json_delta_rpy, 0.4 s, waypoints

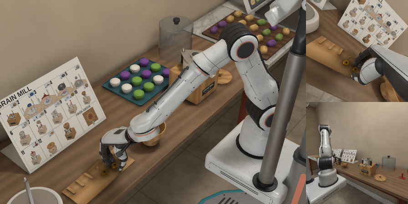R 433 427 30, 0 1 -100, 100 1 0, 27, tips 21 42 177, 34 91 178, 9 90 178, -14 57 94, -31 56 85. Base. Camera -419 1211 1275, 50 -59 -63, -76 -65 1

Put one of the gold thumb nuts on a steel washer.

{"arm": {"position": {"x": 0.1, "y": 0.0, "z": -0.2}, "rotation": {"roll": 0.0, "pitch": -0.1, "yaw": 0.0}, "grip": 0.03, "thumb": {"thumb_x": 0.0, "thumb_y": 7.3, "thumb_z": 0.1}, "index": {"index_x": 0.0, "index_y": -5.3, "index_z": 0.0}, "middle": {"middle_x": 0.0, "middle_y": -5.6, "middle_z": 0.1}, "ring": {"ring_x": -0.2, "ring_y": 0.0, "ring_z": 0.3}, "little": {"little_x": 0.5, "little_y": 0.0, "little_z": 0.6}}, "base": {"forward": 0.2, "left": 0.0, "turn_left": 0.0}}
